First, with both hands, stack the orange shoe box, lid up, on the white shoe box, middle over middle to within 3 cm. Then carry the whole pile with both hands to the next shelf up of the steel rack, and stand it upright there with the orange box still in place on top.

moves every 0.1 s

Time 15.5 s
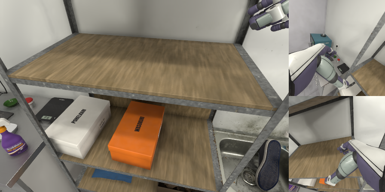C538 R547514321429564529544509589093t515490622i521603619m504605623r487605619l472601598e629535260 L387514311532562571590504457093t515510622i521397619m504395623r487394619l472399598e368550221

hold
R499501498498500501500 L500502500
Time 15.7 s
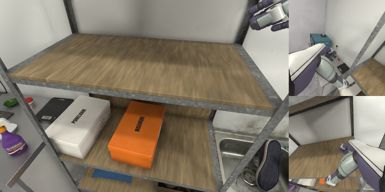C538 R547514321428564529544509589093t515490622i521603619m504605623r487605619l472601598e629535260 L387514311532562571590504457093t515510622i521397619m504395623r487394619l472399598e368550221

R497504495494501503500 L501505502
R494508491489502506500 L502510504499501499500
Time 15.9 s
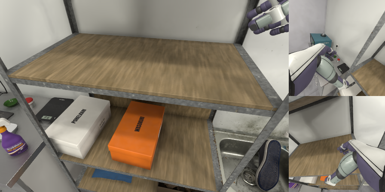C538 R546516320427563526545516588093t515490622i521603619m504605623r487605619l472601598e629535261 L387516311532562571590503457093t515510622i521397619m504395623r487394619l472399598e368551221

R491511488484502509500 L503515506
R489514486480503511500 L504519507499501498500
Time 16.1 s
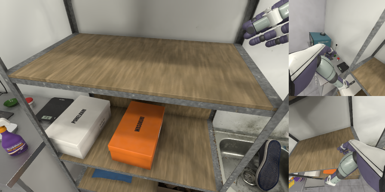C538 R544518317422560519545531584093t515490622i521603619m504605623r487605619l472601598e629535262 L388520313533563570590502456093t515510622i521397619m504395623r487394619l472399598e368553220

R488515484477504513500 L504521508499501498500
R486516483476504513500 L504523509499501498500
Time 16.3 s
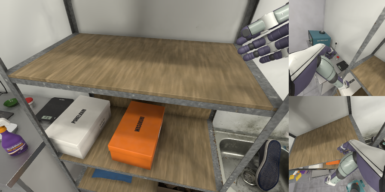C538 R541522313417554511543550575093t515490622i521603619m504605623r487605619l472602598e628536263 L389525315535563570589500455093t515510622i521397619m504395623r487394619l472399598e369556220

R485516483475504512500 L505523508499501498500
R485516484475505512500 L506523508
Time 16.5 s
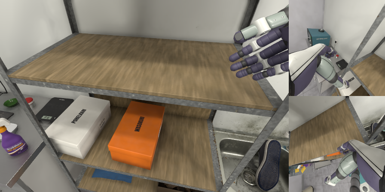C538 R537525309412548505540567562093t515490622i521603619m504605623r487605619l472601598e627537265 L390530317536563569589499454093t515510622i521397619m504395623r487394619l472399598e370559220

R484515484475505512500 L505522508499501499500
R484514484475505512500 L505522507498501498500
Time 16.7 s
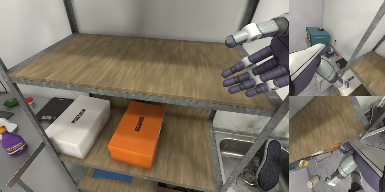C538 R533528305408540500535582546093t515490622i521603619m504605623r487605619l472602598e627538266 L391535318538563568589497454093t515510622i521397619m504395623r487394619l472399598e371561219

R484514485475506511500 L506522507e503508496
R483514486475506511500 L506522507499501499500e503507495
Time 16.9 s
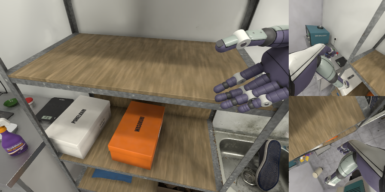C538 R530531302405532498530592527093t515490622i521603619m504605623r487605619l472602598e626540266 L393540320538563567588496453093t515510622i521397619m504395623r487394619l472399598e372563218

R483513486475505511500 L506522506499501499500e504507497
R483513486475505511500 L506522506499500499500e503507497
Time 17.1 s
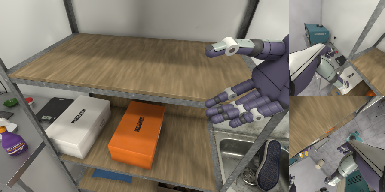C538 R526534299403523496522597507093t515490622i521603619m504605623r487605619l472602598e626542266 L394545322539564566588495453093t515510622i521397619m504395623r487394619l472399598e373565217

R484513487475506510500 L507522507499500499500
R484513488475506510500 L507522507499501498500
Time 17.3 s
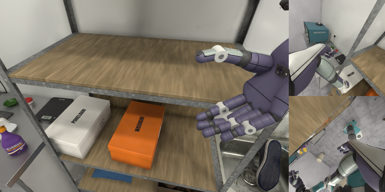C538 R522536296401514498514598487093t515490622i521603619m504605623r487605619l472602598e626544265 L395550323540564566588493453093t515510622i521397619m504395623r487394619l472399598e373566217

R483512486475506510500 L507521504499500499500
R483513488475507510500 L507521505499500499500
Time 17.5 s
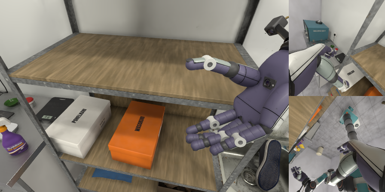C538 R518539293400506501506594468093t515490622i521603619m504605623r487605619l472602598e626547265 L397555325541564565588492453093t515510622i521397619m504395623r487394619l472399598e374567217

R483513492475507510500 L508522508499500499500
R484514495475507510500 L509523509499500499500
